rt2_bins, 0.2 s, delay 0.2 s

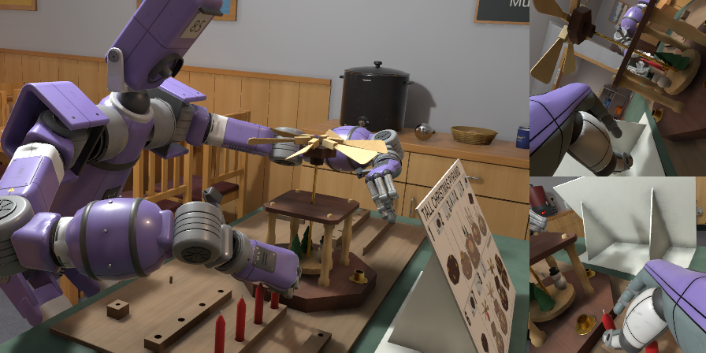R 566 -174 84, -23 67 -71, 94 33 0, 13, tips 15 27 125, 15 67 126, 6 44 74, -10 40 66. L 671 146 135, 47 -46 -75, 17 88 -44, 13, tips 15 -27 124, 15 -66 126, 6 -44 74, -10 -40 66. Base. Camera 912 -962 485, -42 87 -25, 89 45 6

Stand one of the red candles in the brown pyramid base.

0 127 129 128 128 128 128 218 128 128 128 128 128 128 128 128 128 128 128 128 128 128 128 128 128 128 222 128 128 128 128 128 128 128 128 128 128 128 128 128 128 128
